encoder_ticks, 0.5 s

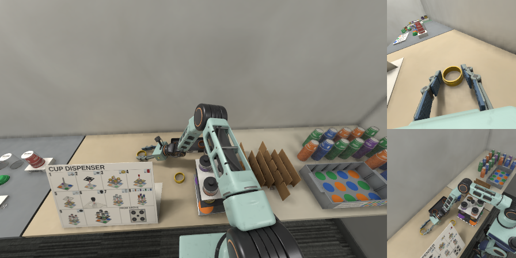R joints -7 78 17 85 107 43 12, 579 413 27, 26 87 -42, 96 -28 1, 58. Torso joints 412. Base. Camera 2 130 773, 72 -4 -69, -6 -100 0
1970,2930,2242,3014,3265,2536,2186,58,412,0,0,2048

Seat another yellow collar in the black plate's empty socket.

1985,2848,2234,3077,3233,2555,2227,53,413,0,0,2048
